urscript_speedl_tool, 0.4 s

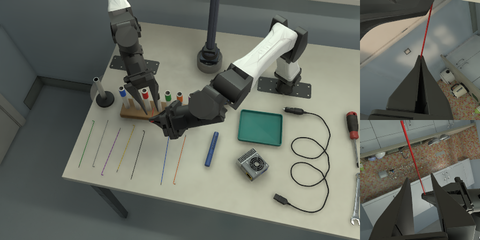R -120 783 472, 30 35 -89, 95 -13 27, 30. L -107 741 416, -95 32 0, 23 68 -69, 1. Camera 1031, -4 87 48, 100 5 0

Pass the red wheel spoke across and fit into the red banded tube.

speedl(in_tool([-0.003, 0.001, -0.022, -0.01, -0.01, -0.02]), a=5) # right
rq_move(5) # right
speedl(in_tool([0.001, -0.002, 0.002, 0.00, 0.00, 0.02]), a=5) # left
rq_move(255) # left
